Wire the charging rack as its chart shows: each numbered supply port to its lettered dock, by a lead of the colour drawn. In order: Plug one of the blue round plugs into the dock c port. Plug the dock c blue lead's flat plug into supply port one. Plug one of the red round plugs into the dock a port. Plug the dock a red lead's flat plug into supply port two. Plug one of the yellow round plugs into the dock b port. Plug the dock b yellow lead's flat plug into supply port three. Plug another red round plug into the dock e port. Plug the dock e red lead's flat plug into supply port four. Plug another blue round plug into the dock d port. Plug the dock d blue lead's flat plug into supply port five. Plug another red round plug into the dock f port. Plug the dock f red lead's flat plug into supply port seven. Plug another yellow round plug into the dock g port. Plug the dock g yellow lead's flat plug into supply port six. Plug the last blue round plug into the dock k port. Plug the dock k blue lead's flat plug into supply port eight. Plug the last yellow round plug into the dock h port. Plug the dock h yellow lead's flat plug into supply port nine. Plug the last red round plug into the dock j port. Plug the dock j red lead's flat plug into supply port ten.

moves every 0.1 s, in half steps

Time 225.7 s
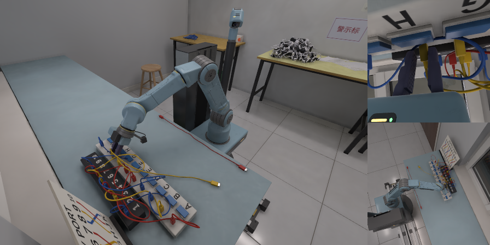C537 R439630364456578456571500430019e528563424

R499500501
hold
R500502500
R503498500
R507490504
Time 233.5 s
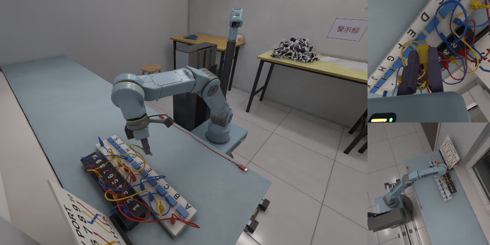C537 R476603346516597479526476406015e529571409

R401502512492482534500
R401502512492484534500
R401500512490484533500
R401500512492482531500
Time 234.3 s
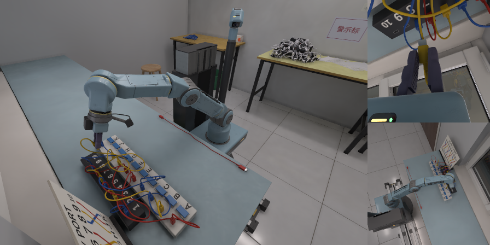C537 R433603352475591467560488421015e510582411

R422516508490484533500
R445530505492484528500
R469548500493486527500
R489556497493490521500
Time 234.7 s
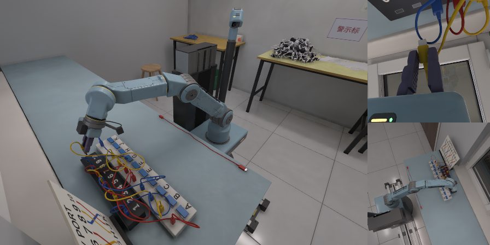C537 R422611353461583459570497429015e510579415

R500556497496494513500
R501552499499498507500
R503536500
R503520500
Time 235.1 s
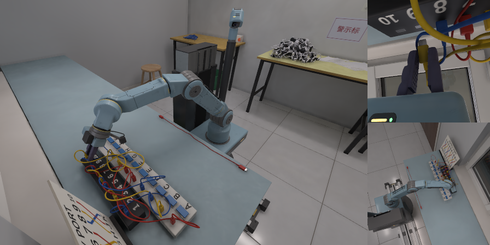C537 R422620353458580457572500430015e513576416

R500508500
hold
hold
hold
R500508500
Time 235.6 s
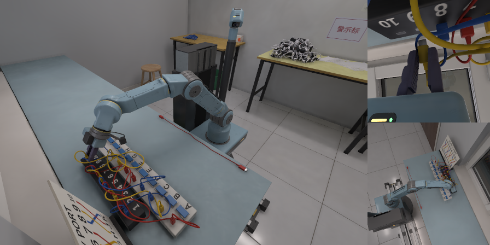C537 R422621353458580457572500430015e513576416

R500516500
R499520501501500499500
R499518501
R500518500
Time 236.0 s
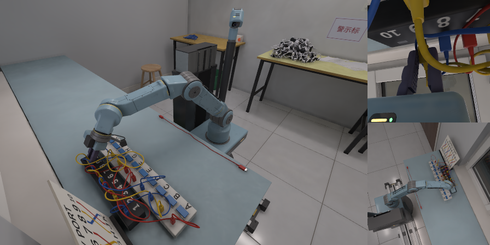C537 R422625353459581458572500430015e513577416

R500516500
R500518500
R500522500
R500528500
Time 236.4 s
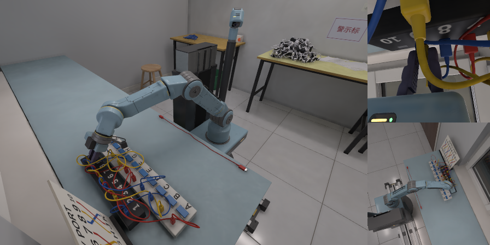C537 R422627353458580457572501430015e513577416

R500530500
R500524500
R500522500
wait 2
R500510500
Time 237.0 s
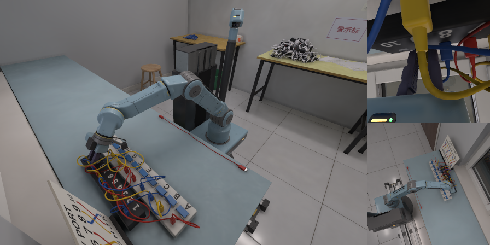C537 R422628353457579457572501430015e513577416

R500500500
R500496500
hold
hold
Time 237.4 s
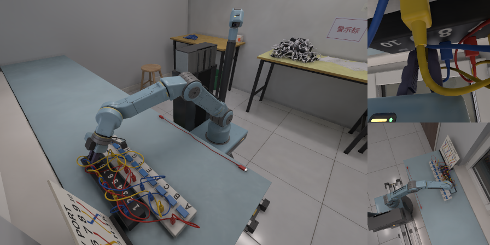C537 R422628353459581458572500430015e512577416

R501496501500500500510
R501496501500500500504
hold
R500502500
